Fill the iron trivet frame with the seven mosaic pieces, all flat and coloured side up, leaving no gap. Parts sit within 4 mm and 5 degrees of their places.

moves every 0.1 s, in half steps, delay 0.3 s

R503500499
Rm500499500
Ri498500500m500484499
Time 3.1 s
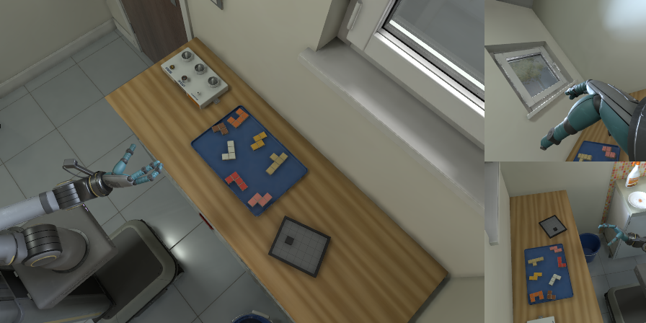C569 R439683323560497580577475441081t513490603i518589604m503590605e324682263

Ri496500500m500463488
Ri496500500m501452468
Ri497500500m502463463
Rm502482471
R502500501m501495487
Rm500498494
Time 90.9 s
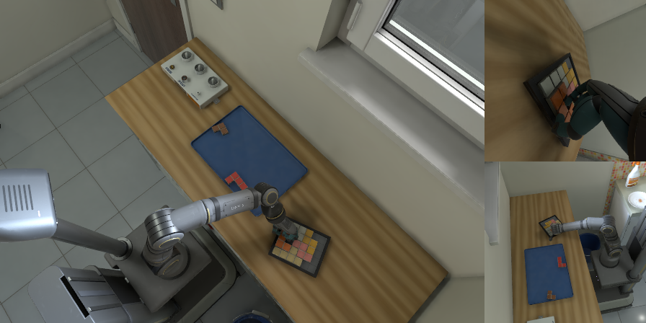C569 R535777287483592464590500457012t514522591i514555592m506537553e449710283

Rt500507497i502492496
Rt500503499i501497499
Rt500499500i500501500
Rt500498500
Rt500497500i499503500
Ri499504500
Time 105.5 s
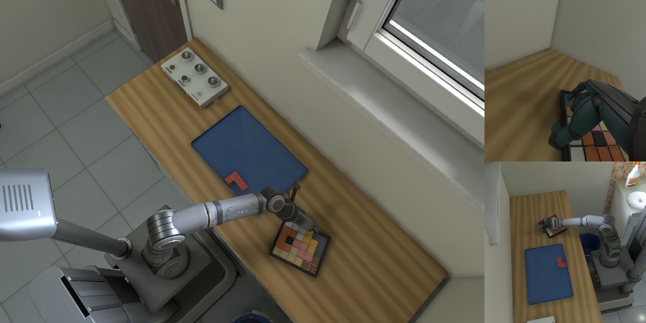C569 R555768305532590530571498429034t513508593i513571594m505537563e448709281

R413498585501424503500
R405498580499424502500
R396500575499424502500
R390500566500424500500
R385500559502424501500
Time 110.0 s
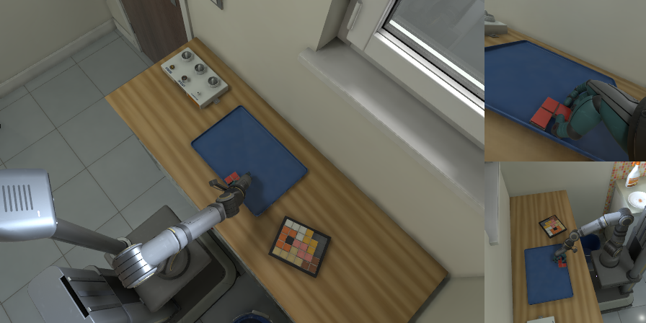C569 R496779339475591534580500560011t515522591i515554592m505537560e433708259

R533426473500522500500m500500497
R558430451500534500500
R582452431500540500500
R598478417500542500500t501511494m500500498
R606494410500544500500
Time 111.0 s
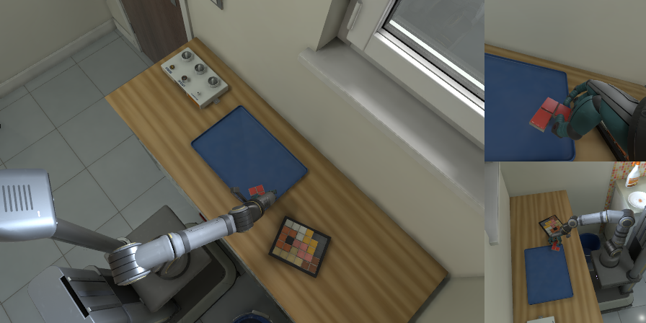C569 R522766318490591541597500523011t514522592i516554592m505537554e431707262

R609502409500546500500
R607500408498546499500
R609500409498544499500
R608502411498544499500
R608508411500544500500
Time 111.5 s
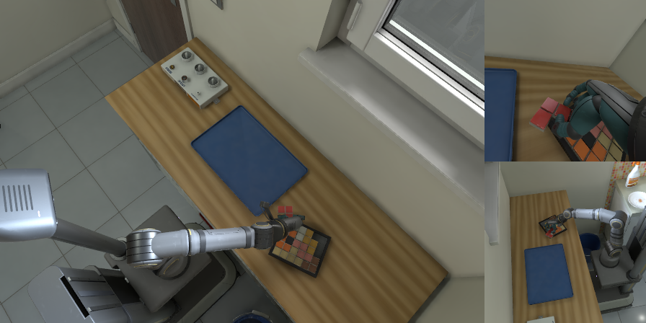C569 R545766299503590543600501491012t514522592i516554592m505538553e441707272

R593522423501540498500
R568542443501534498500
R541546467499526497500
R519532484i501489495
hold
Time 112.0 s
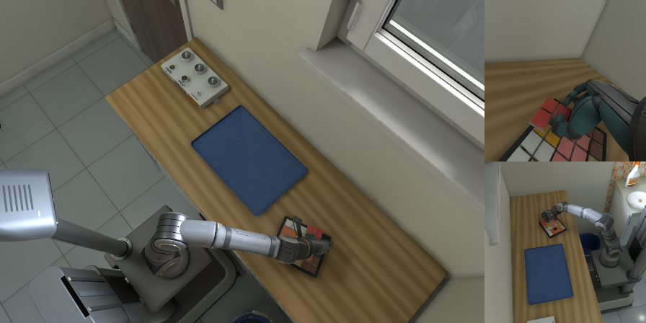C569 R566769282515590540593501463012t514522592i516554592m505538553e457712282

hold
hold
hold
hold
hold
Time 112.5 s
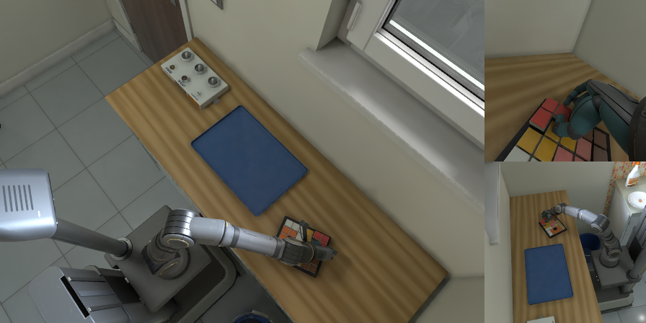C569 R568773280519590538590500457012t515522591i515555593m505538553e459714283

R502502501504498498500
R502506501507498497500
R503510499507498497500
R500512500
R499512497
R498510499
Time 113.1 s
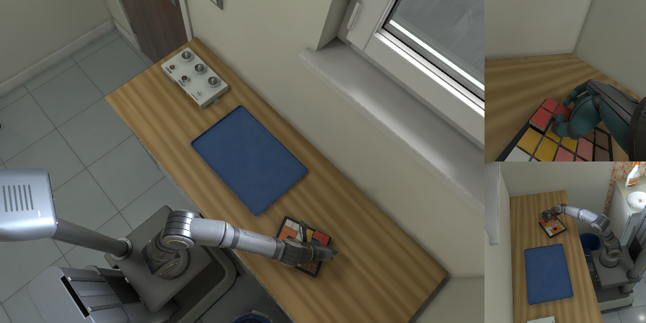C569 R568774280519589541591500457012t515522591i515555593m505538553e460714282

hold
R498504499
R498506499
R500508500
hold
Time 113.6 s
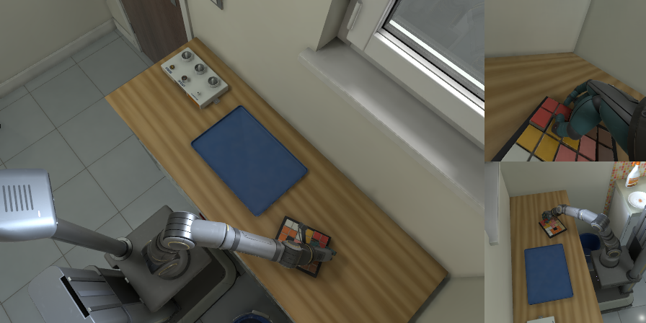C569 R568776280520589541591500458012t515522591i515555593m505538553e460714282

hold
hold
R500500500
hold
hold
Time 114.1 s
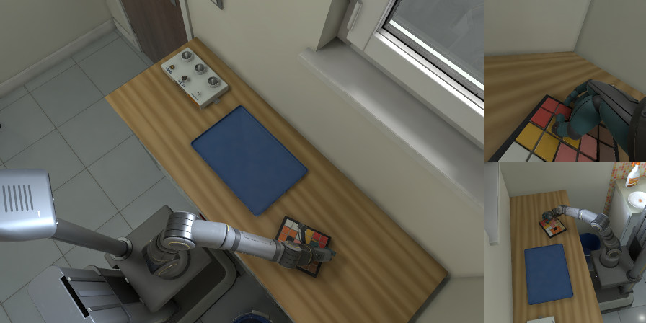C569 R568777279520589541591500458012t515522591i515555593m505538553e460714282

Rt500506497i501494497
Rt499500500i500499500
Rt500499500i500501500
Rt500498500i500502500
Rt500497501i500503500
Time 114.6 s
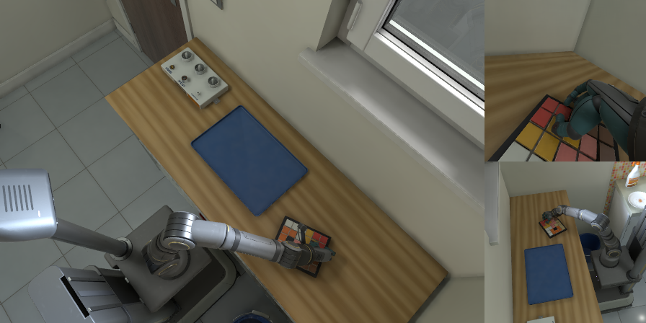C569 R568777279520589541591500458012t515522591i515555593m505538553e460714282

Rt499493500i499508499m500499504
Rt499489500i498512499m500499506
Rt499488499m500499507
Rt499490499i499506499m500500505
Rt498494499m500500504
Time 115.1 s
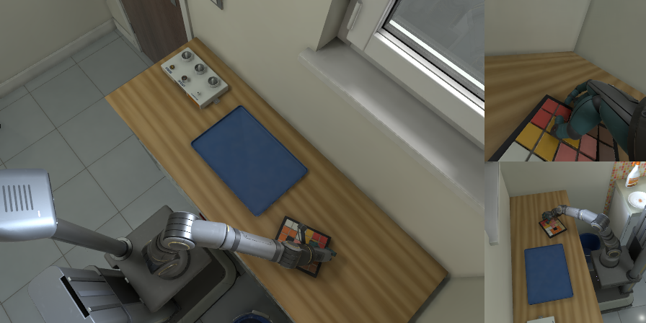C569 R568777279520589541591500458021t514516591i514562592m505537556e460714282

R502494501
R500482500t498498499
R500460500t498499498
R497436498t500503499
R493418500t501504499e475490503
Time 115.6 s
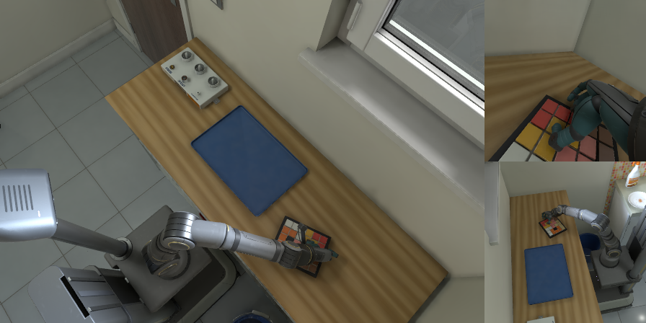C569 R568776279519589541591500458033t512507591i513568591m505536562e460714282

R484406500
R478404501
R473406498
R474422496500502500500
R480442497
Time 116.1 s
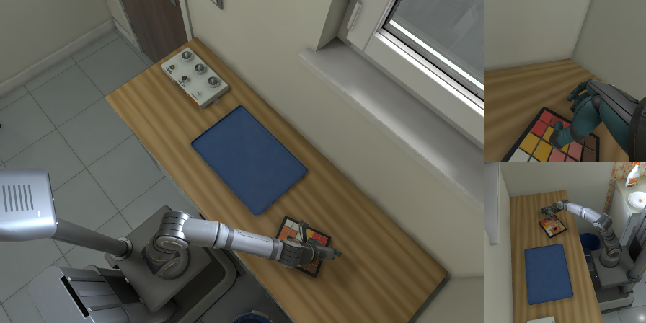C569 R566760279520589541591500458029t512511590i513568591m505536562e455711282

R487464499
hold
hold
hold
hold
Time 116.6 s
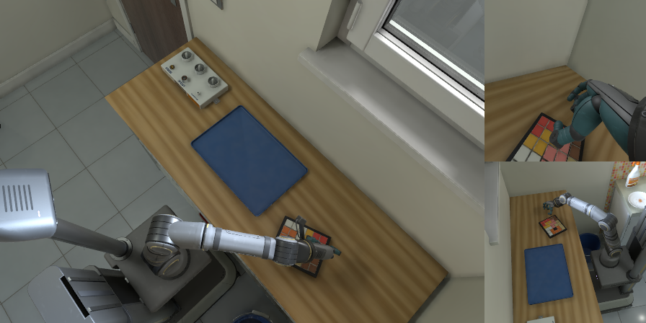C569 R562748279520589541590499457029t512511590i513568591m505536562e450709279

hold
hold
hold
hold
hold
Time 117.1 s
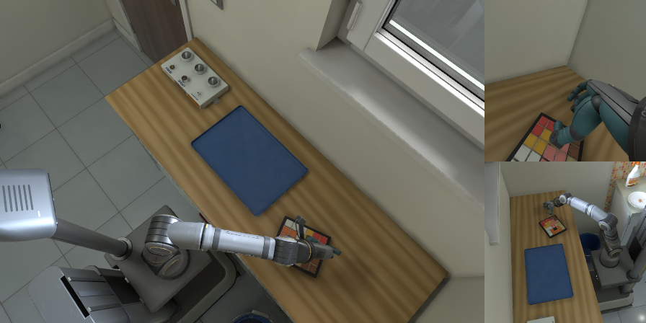C569 R562748279520589541590499457029t512511590i513568591m505536562e450709279

hold
hold
hold
hold
hold
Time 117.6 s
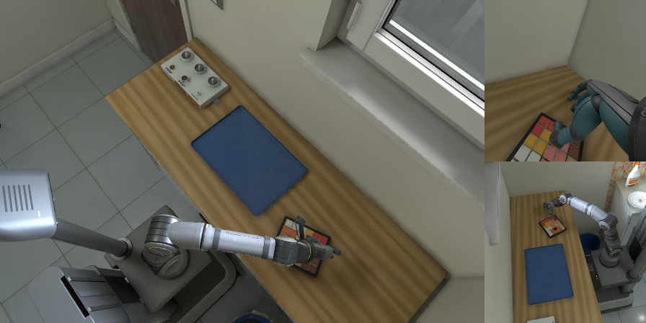C569 R562748279520589541590499457029t512511590i513568591m505536562e450709279

done
